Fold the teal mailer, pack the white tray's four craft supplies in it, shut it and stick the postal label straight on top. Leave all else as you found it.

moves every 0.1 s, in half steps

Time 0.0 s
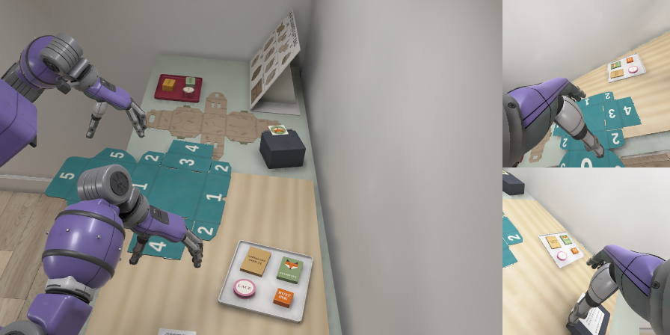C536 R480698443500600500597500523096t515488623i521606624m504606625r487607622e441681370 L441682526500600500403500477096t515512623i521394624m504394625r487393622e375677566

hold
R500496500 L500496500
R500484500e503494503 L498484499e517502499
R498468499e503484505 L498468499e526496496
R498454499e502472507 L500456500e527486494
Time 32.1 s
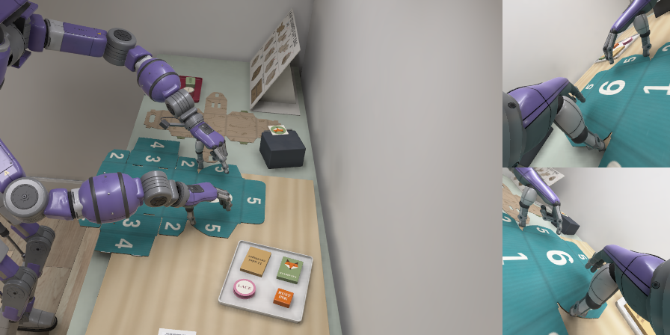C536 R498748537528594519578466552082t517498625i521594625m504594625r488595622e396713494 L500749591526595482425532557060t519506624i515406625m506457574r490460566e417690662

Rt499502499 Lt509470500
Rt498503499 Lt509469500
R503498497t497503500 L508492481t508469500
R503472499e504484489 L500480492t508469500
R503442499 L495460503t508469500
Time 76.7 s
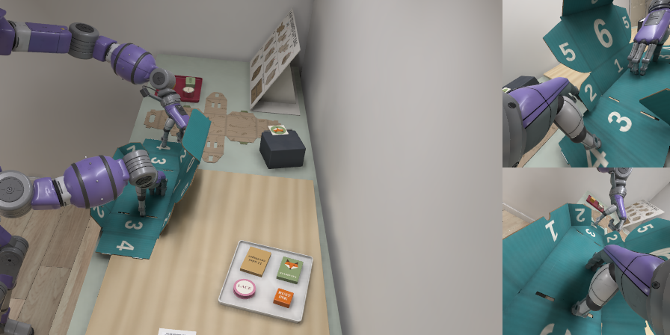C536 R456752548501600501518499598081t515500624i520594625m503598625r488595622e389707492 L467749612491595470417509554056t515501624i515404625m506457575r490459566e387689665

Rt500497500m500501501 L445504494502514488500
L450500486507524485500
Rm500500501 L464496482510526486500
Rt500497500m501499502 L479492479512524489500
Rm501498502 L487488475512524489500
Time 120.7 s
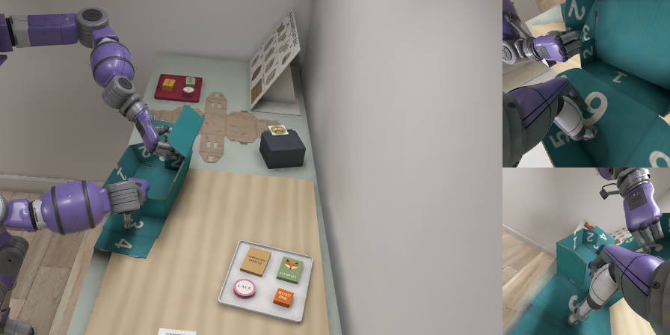C536 R448748535500597526509474596039t515488623i520542563m505540564r490538558e380711480 L474714565594531515500455590025t515481624i515426625m506457575r490460567e402668644

L417486512e483492541
L406492519501502503500e479494546
L419498531500506513500e473480552
L443498541501510525500e468468555
L462508549499514535500e464464554
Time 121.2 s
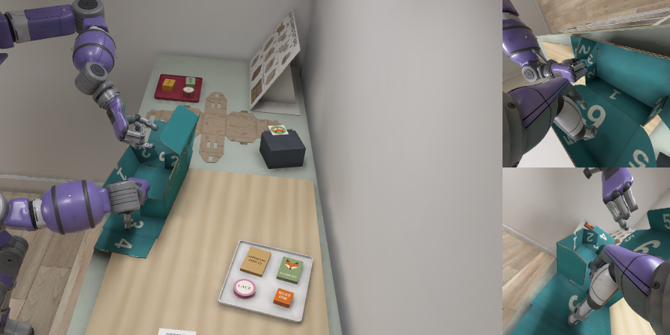C536 R448748535500597526509474596039t515488623i520542563m505540564r490538557e380710480 L454712571592538512507456589025t515481624i515426625m506457575r490460567e396664655

L469508553499516537500e458458556
L474504557499516537500e457460550
L476506557499516537500e459466544
L476514557499516537500
L480506557498516535500
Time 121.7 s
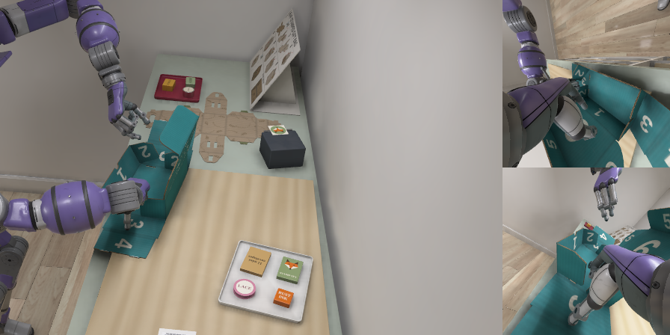C536 R448748535500597526509474596039t515488623i520542563m505540564r490539558e380711480 L445714585577564499532463587025t515481624i515426625m506457575r490460567e386656668

L480518565495516530500
L479522575489516522500
L482534591482514511500
L486542600475512501500
L490546606472510496500
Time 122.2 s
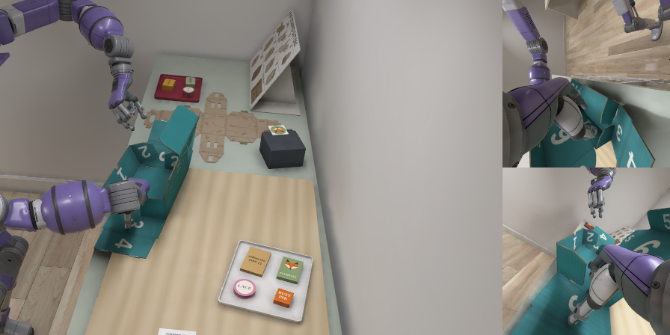C536 R448748535500597526509474596039t515488623i520542563m505540564r490539558e380711480 L439721604565574481548479585025t515481624i515426625m506457575r490460567e371666682

L492550606472510496500
L499552598474512496500e444534526
L503558591476512495500e464528514
L515564567485506495500e491530501
L522568543e513536492
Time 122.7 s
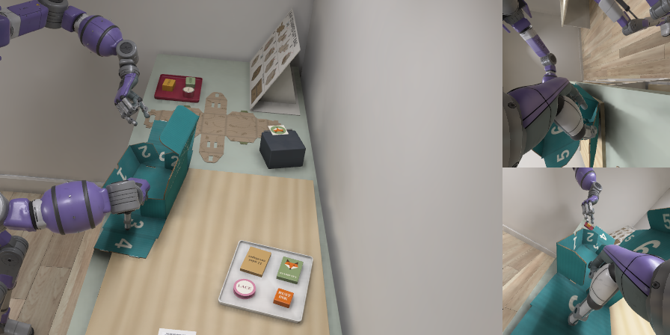C536 R448748535500597526509474596039t515488623i520542563m505540564r490539558e380710480 L438734628565565461554495584025t515481624i515426625m506457575r490460567e358677689

L521546515
L510520503
L504502499
hold
L503496499t499503500i500496500
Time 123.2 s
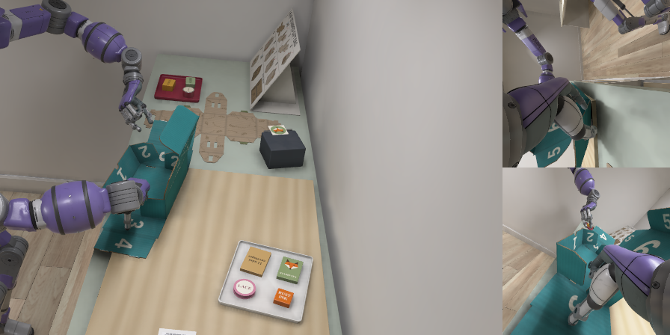C536 R448748535500597526509474596039t515488623i520542563m505540564r490539558e380711480 L440740630566565461554495584025t515481624i515426625m506457575r490460567e360680688

L494468492501498503500t499509500i500491500
L488440484500494506500t500514500i501486500
L496440467500486515500t500516500i500484500
L510464453499478523500
L522478442501474525500
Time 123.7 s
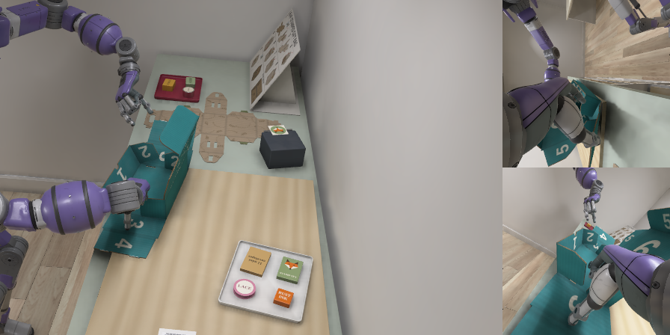C536 R448748535500597526509474596039t515488623i520542563m505540564r490539558e380711480 L439730625563570467547499588052t515498624i515407625m506457575r490460567e358676689

L525482439501472525500
L525482439501472525500
L526482437500470527500e553474472
L525484439502472528500
L525484439500472527500
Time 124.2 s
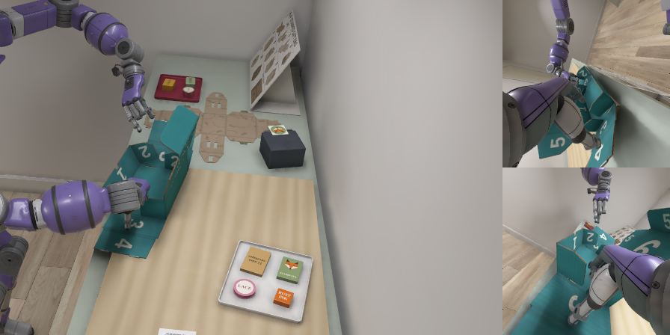C536 R448748535500597526509474596039t515488623i520542563m505540564r490539557e380710480 L445725610552584482523507597054t515501624i515406625m506457575r490460567e370671683

L525488439501472525500
L528490437501470525500
L527496439501472525500e552466453
L527500441500472527500e551468449
L527506439500472527500e551468443
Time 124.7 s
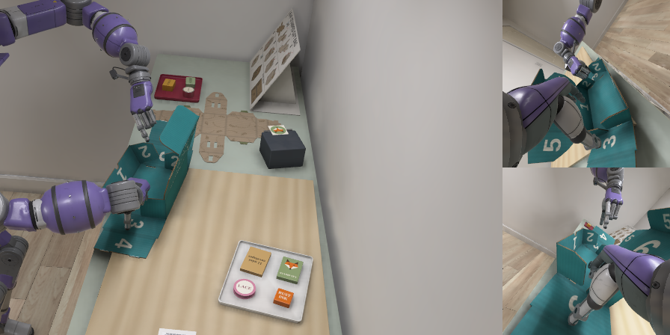C536 R448748535500597526509474596039t515488623i520542563m505540564r490539557e380711480 L450723596536593492499508600054t515501624i515406625m506457575r490460567e384663671

L527512441501472525500
L527522439501472525500
L527534439501472525500
L527544439501472525500
L527550439501472525500
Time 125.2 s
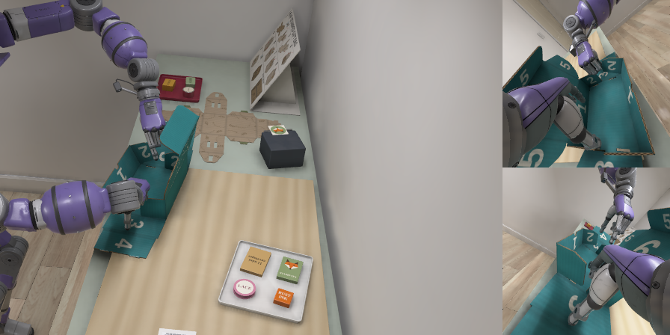C536 R448748535500597526509474596039t515488623i520542563m505540564r490539558e380711480 L455730580513599500471504596054t515501624i515406625m506457575r490460567e396661654

L525558447501474523500
L521568460501480517500e530530438
L514588475501488511500e521542452
L508600488
R501512498 L505582497500498500500
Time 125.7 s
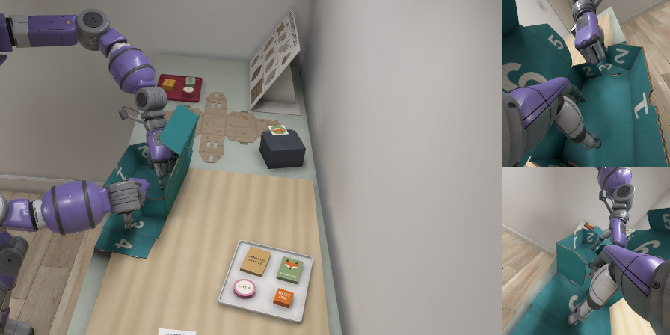C536 R448748535500597526509474596039t515488623i520542563m505540564r490539558e380711480 L459749571499600501457498590054t515501624i515406625m506457575r490460567e403670640

R499502497 L504556501
R501492498 L501534503
R503480499 Li499496500
R504468499
R504464499 Li499494500
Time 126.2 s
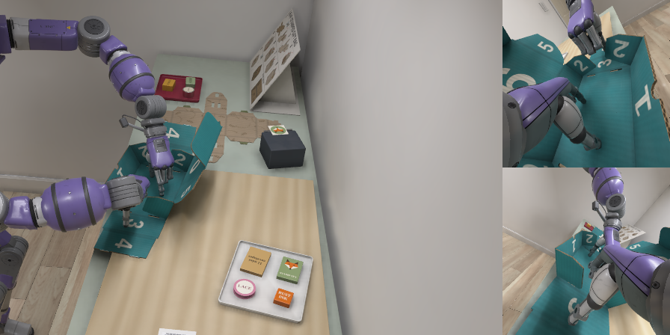C536 R447744535497597525510476596039t515488623i520542563m505540564r490539558e381709479 L459752570501600499457501590053t515501624i516410626m506457575r490460567e403674640

R504458499e507478490 Lt500499501i498494499
R504456499 Li498493499
R504448499 Li498492499
R499452497 Li499491498
R476458488 Lt501499500i498490498
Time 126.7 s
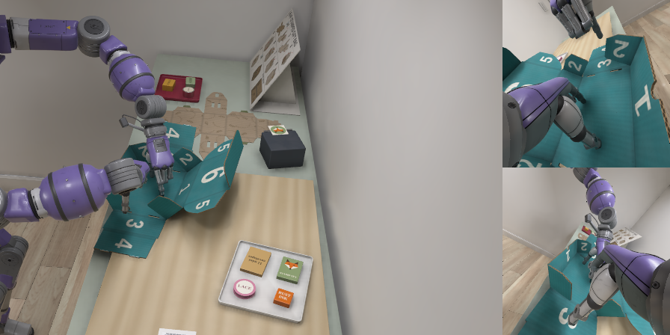C536 R447732535497597525511476596039t515488623i520542563m505540564r490539558e382704477 L459752570500600499456501590056t515502625i515404626m506457575r490460567e403674640

R449466476 Lt500496500i500503500m500500499r500500499
R430470468 Lt500488501i501513502m500500497r500500497
R434472469 Lt500481501i501522502
R458484481 Lt500483501i501520502m500500497r500500497
Lt500484501i501518501m500500497r500500497
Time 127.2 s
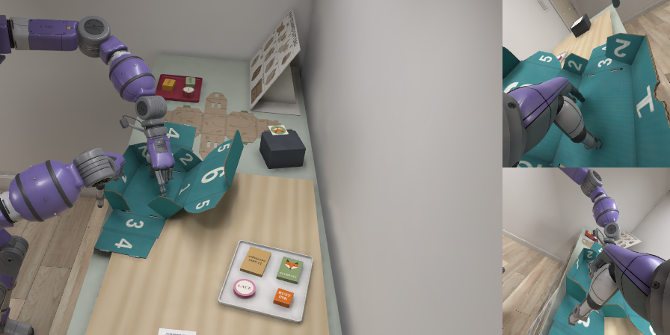C536 R432724528497597525511476596039t515488623i520542563m505540564r490539558e371703465 L460752570500600500456500590054t515500624i514405625m506456572r490460563e403673639

Lt500488501i501514501m500500497r500500497
R506502502 Lt500492501i501509501m500500497r500500497
Lt500495501i501505501m500500497r500499497
Lt500498500i501503500m500500497
R506502500 Lt500499500i501502500r500499499
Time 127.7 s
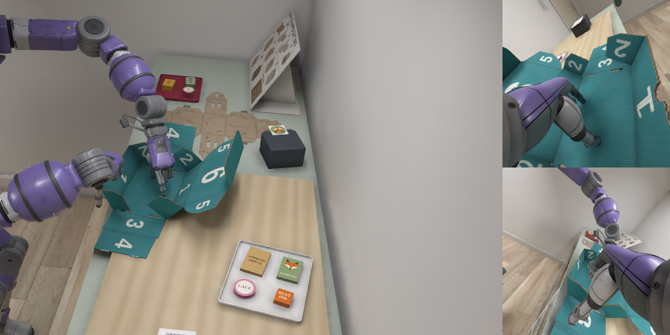C536 R432724528497597525511476596039t515488623i520542563m505540564r490539558e371703465 L460752570500600500456500590050t515497625i514409626m506456567r490459559e403673639

R508504500 Lt500501500i501500500m500500501r500500501
Lm500500503r500500503
Lt500501500i500499501m500500504r500500503
Lt500502500m500500503r500500503
Li500499500m500500502
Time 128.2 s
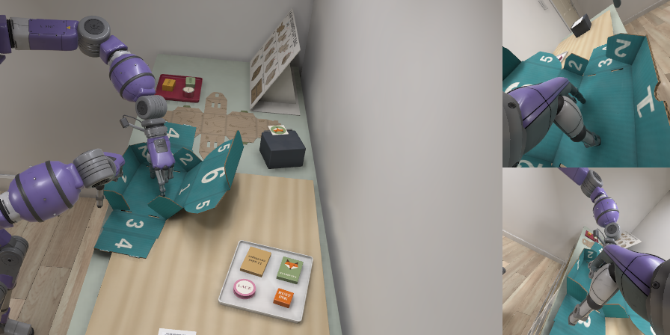C536 R433724529496597525511476596039t515488623i520542563m505540564r490539558e371703465 L460752570500600500456500590050t515497625i515408626m506457570r490459562e403673639

Ri500499502 Lm500500502r500501502
Ri500494520m500500501
Ri500507548m501501504r500500502
Ri498543558m501502507r500500505
Ri498567537m501501506r500501507
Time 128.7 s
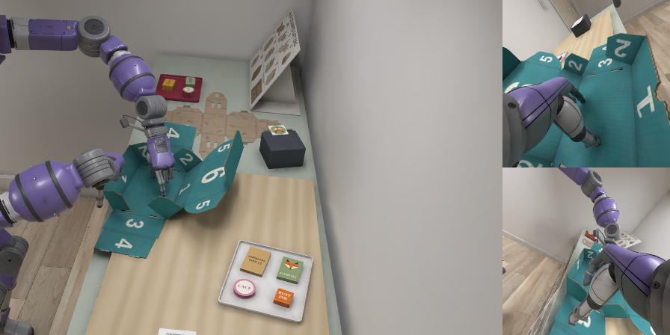C536 R433724529497597525511476596038t515488623i521540601m506541566r490539559e371703465 L460752570500600500456500590050t515497625i515408625m506457572r490460564e403673639

Ri496552510m500502507r500502506
Ri496526497m500502504
Ri497509497
hold
Lm500500501r500500501
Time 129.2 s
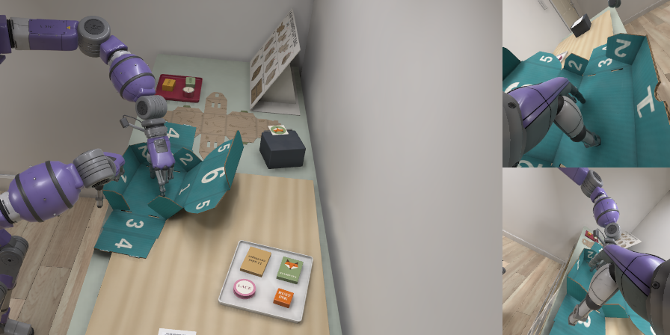C536 R433724528496597525511476596072t515488623i515606623m506544574r490540566e371703465 L460752570500600500456500590050t515497625i515408625m506457572r490460564e403673639

hold
hold
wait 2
R497514484494514500500t500510502i500489502
R490526472487528500500t500511502
R485534462484536499500t500509501i500491501 Li500498500
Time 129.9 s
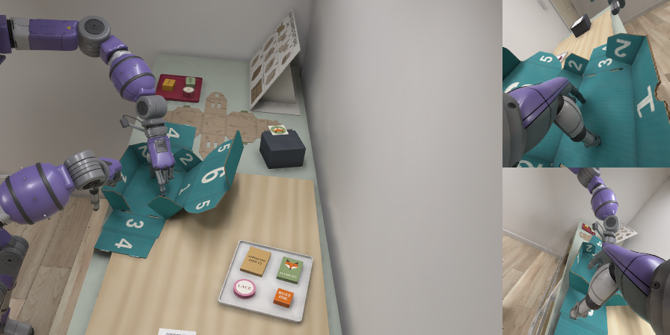C536 R431727525499598520522481596058t515497624i515596625m506544574r490540566e367703462 L460752570500600500456500590050t515497625i515408625m506457573r490460565e403673639

R484532464484534499500t500505501i500495501e444482458
R484534464484534499500t500512501i500487501m500500498r500500498e445478460
R485536466486534498500t500501500i500501500m499500500r499500500
R493544477490526499500i500504499m500500501r500500501
R504550489494516500500
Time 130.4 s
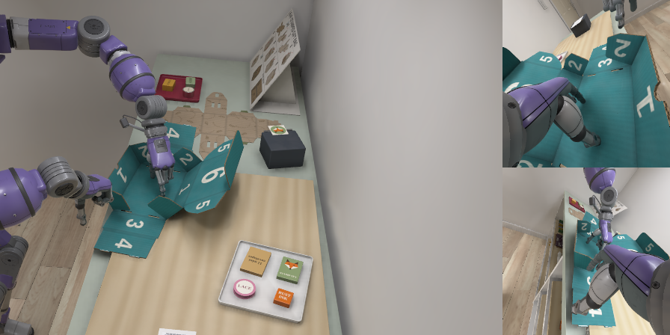C536 R427735517504600508546491588051t515502625i515592626m506544574r490540566e355699453 L460752570500600500456500590050t515497625i515408625m506457573r490460565e403673639

R514560502
R520560510
R530534520499500504500
R540504527500500506500
R543486538
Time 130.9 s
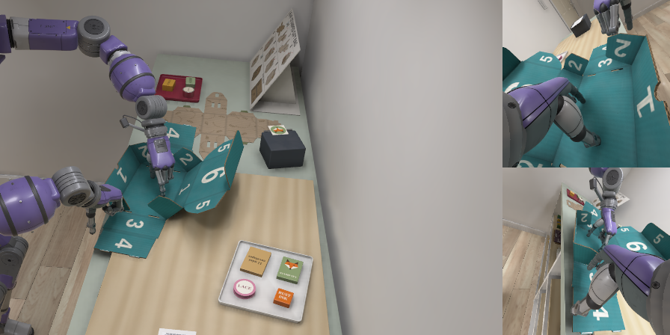C536 R434744521502600507549493587054t515500625i515594625m506544575r490540566e359705458 L460752570500600500456500590050t515497625i515408625m506457573r490460565e403673639

R536486547501500503500
R523490555
R511494560
R497502562
R487510561
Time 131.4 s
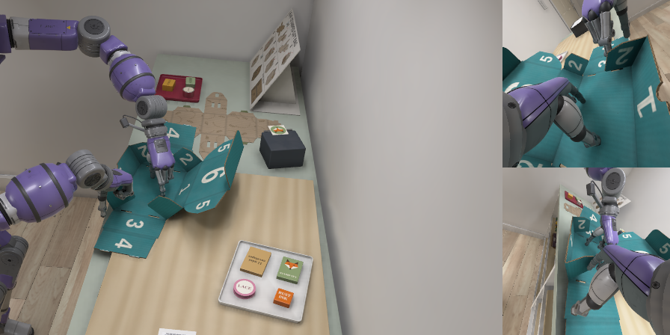C536 R436743535501600507549494587054t515500625i515594625m506544575r490540566e368708466 L460752570500600500456500590050t515497625i515408625m506457573r490460565e403673639

R480518552
R473522546
R475522532i500501501
R478522523
R483518514i500501500
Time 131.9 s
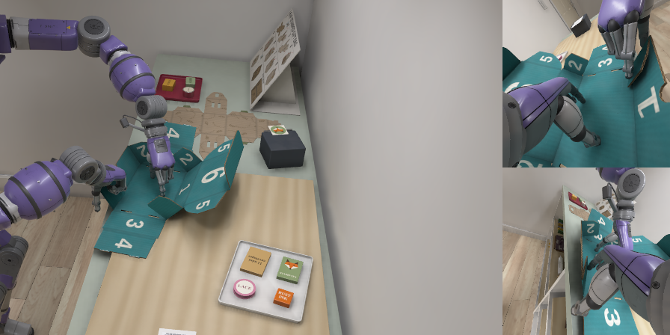C536 R430747544501600507549493587054t515500625i515594626m506544575r490540566e367712468 L460752570500600500456500590050t515497625i515408625m506457573r490460565e403673639

R490512505
R519492481
R545470455
R550466434i501500500
R532478424i501499500
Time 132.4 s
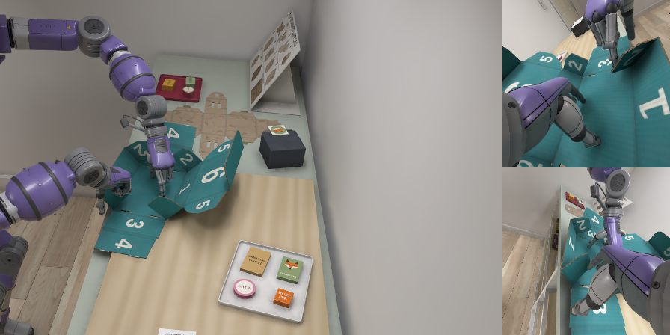C536 R435743535501600507549493587054t515500625i515595625m506544575r490540566e368709467 L460752570500600500456500590050t515497625i515408625m506457573r490460565e403673639

R509494417i500499500e474472463
R492506424 L494526506
R479514439 L494494506
R477510459499500497500 L496454507e496462513
R484472478 L499416504t500503499i501500500m500500502r500500502e493440517
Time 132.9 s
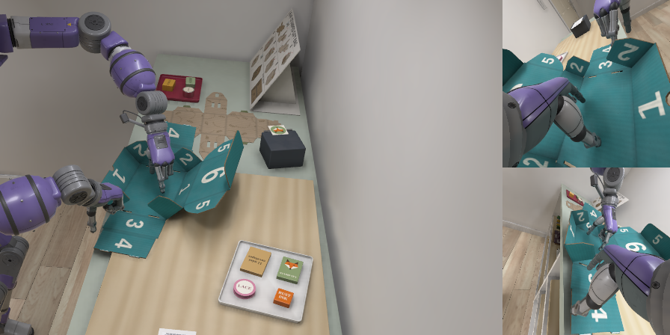C536 R433744520502600507549493587054t515500625i515594625m506544575r490540566e359704458 L459749571499600501456499590052t515499625i515406625m506457573r490460565e403670641

R497434495 L494400505501502498500e490438520
R522424509505494497500 L485412516501508496500t500501500r500500501e485446529
R546444521508486496500 L477430526502514492500
R567468527513478493500 L469448539502520486500
R580486533516474490500 L461458544503524482500
